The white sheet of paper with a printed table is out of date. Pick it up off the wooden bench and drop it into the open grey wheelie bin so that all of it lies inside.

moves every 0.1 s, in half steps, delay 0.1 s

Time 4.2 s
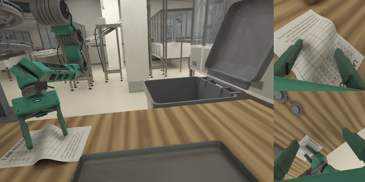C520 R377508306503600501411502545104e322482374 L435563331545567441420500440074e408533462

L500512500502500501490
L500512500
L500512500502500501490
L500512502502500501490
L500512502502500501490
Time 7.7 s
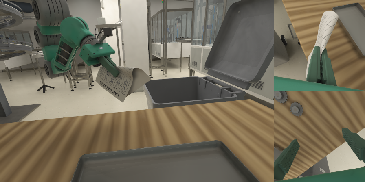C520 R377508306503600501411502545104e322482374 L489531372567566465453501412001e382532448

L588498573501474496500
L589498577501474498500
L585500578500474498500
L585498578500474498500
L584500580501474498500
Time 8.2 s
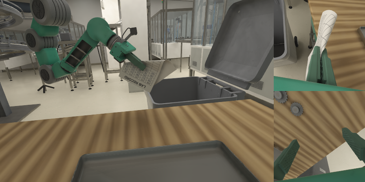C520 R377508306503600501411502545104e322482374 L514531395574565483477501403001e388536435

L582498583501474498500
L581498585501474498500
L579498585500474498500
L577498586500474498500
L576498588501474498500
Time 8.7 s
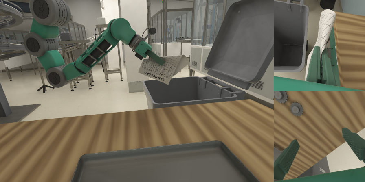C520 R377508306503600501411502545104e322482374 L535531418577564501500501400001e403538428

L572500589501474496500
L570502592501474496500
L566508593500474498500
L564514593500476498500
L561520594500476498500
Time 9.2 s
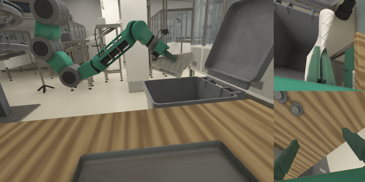C520 R377508306503600501411502545104e322482374 L551532440576562516520501402001e419538428

L554524594501476498500
L552532594501476498500
L550538593500476498500
L546544594500476498500
L541548591501476498500
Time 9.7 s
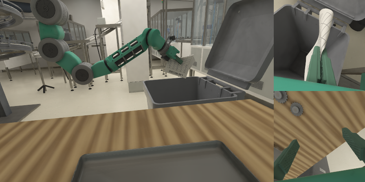C520 R377508306503600501411502545104e322482374 L564541466572562532540500409001e431537431

L534556588501478498500
L532564587500480498500
L527568582500482498500
L523576577501484498500
L521582567501490498500
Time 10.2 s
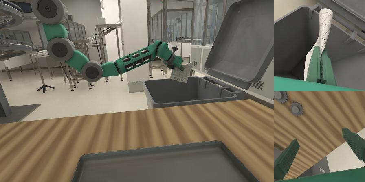C520 R377508306503600501411502545104e322482374 L571559489566561545556500417001e439536436

L516588558500496500500
L513582544
L509574529
L505560513
L503544503
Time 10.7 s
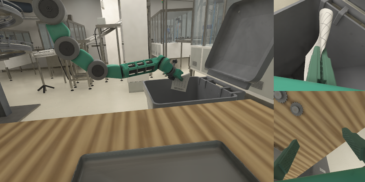C520 R377508306503600501411502545104e322482374 L574579500565561546558500418001e444535440

L502524500
hold
hold
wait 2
L500498500500500500540
L500494500500500500540
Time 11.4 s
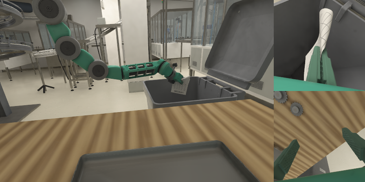C520 R377508306503600501411502545104e322482374 L574582500565561546557500418001e444535440

L500494500500500500540
L500496500500500500540
L500496500500500500540
L500494500500500500540
L496486499500500500540
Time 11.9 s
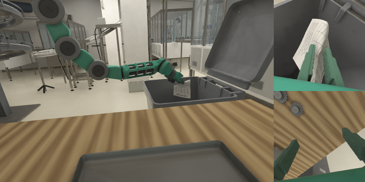C520 R377508306503600501411502545104e322482374 L574580500565560546557500418028e444535440

L491474496500500500540
L482458492500500500540
L472444488500500500540
L461428485500500500540
L450422480500500500539
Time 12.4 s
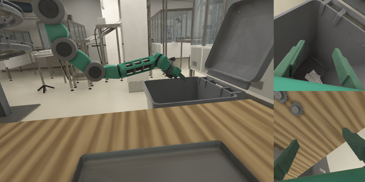C520 R377508306503600501411502545104e322482374 L568567498566560546557500418073e437537438

L442424475
L437430472
L442440475
L447450478
L461464483
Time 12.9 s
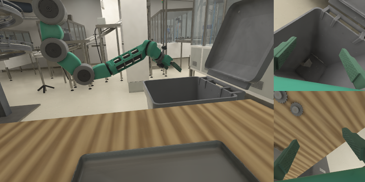C520 R377508306503600501411502545104e322482374 L553550491566560546557500418103e425539433

L470476487
L486488493
L496496499
hold
L500502500
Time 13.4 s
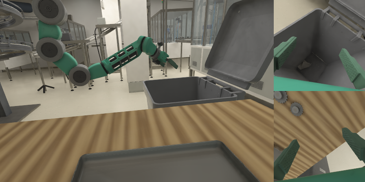C520 R377508306503600501411502545104e322482374 L549547490566560546557500418103e422539432

hold
hold
hold
hold
hold
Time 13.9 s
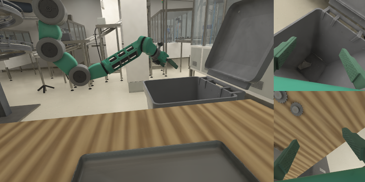C520 R377508306503600501411502545104e322482374 L549547489566560546557500418103e422539432

hold
hold
hold
hold
hold
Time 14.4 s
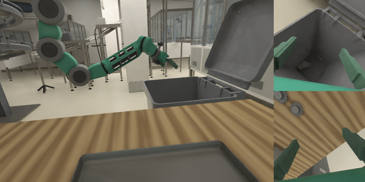C520 R377508306503600501411502545104e322482374 L549547489566560546557500418103e422539432

hold
hold
hold
hold
hold
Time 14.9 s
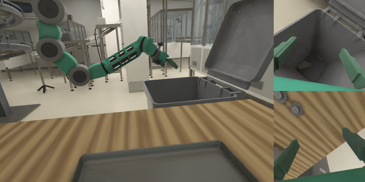C520 R377508306503600501411502545104e322482374 L549547489566560546557500418103e422539432

done
